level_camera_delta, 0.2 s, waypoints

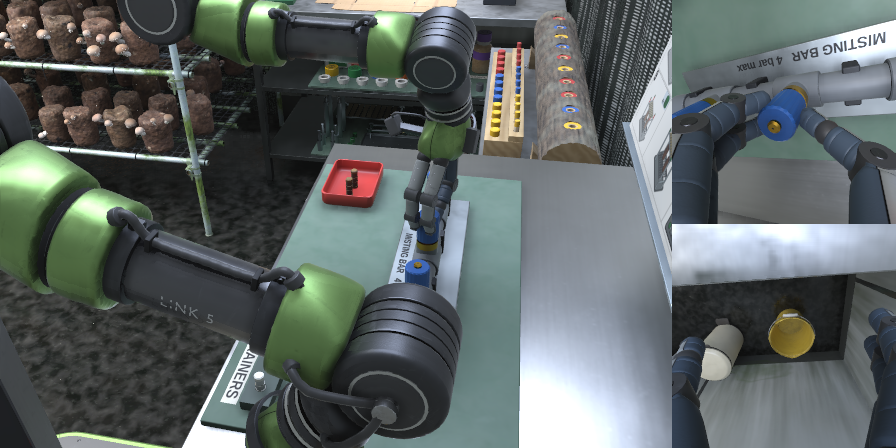R -42 530 295, 0 100 0, 98 0 -21, 126, tips 0 -75 146, 12 74 147, -12 74 147. L 107 501 709, -17 95 -26, 52 31 80, 22, tips 0 20 145, 12 -19 147, -12 -19 147. Base. Camera 617, -2 58 81, 100 4 0

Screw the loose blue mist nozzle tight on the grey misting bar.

R500500500500500500500 L500499499500565500486t500487495i500510497m500509497 B500500500
